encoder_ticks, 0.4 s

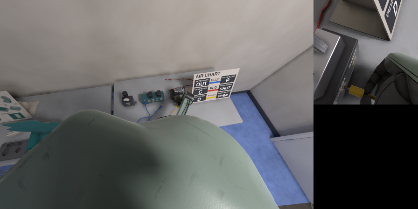R joints -8 12 78 9 -80 68, 573 151 884, -17 66 -73, 48 -59 -64, 0, tips 22 43 128, 25 65 130, 8 52 85, -13 48 75. Torso joints 842. Base. Camera 81 36 1801, 36 25 -90, 57 -82 0
1958,2180,2939,2145,1143,2826,0,22,43,128,25,65,130,8,52,85,-13,48,75,842,0,0,2048

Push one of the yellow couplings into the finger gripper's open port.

1948,2193,2924,2143,1146,2835,0,24,59,120,28,50,121,8,52,79,-13,49,71,842,0,0,2048
